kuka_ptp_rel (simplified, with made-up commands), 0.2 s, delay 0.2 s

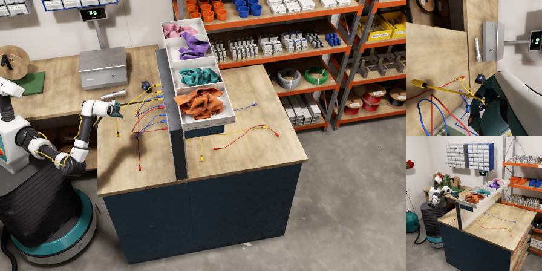R joints 58 96 104 115 -86 -69, 447 -485 244, 58 -29 -76, 28 95 -15, 0, tips 16 42 107, 19 51 108, 6 45 63, -10 43 56, -22 42 51. Torso joints 159. Base. Camera -464 -1761 1691, 53 42 -73, 60 -80 -3

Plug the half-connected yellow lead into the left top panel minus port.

PTP_REL {A1 -0.98, A2 1.57, A3 -0.10, A4 1.31, A5 1.28, A6 -0.58}
